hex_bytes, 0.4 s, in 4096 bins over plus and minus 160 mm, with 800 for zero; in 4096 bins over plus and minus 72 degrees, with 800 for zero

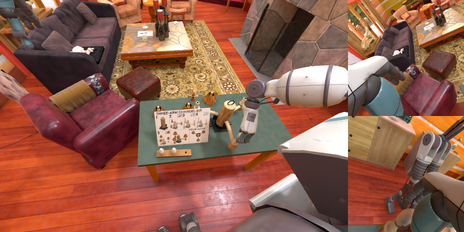R 361 656 354, 1 100 2, -35 2 -94, 36, tips 21 30 153, 34 86 155, 9 86 154. L -410 175 426, 0 100 0, 41 0 -91, 119, tips 22 14 152, 30 -130 154, 6 -130 154. Base. Camera 1511, 0 81 59, 100 0 0

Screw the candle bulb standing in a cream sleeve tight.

7F78137FE810806389B2A80C80F8008008008008007FE80D800800800800800800000800800800800800800800800800800800800
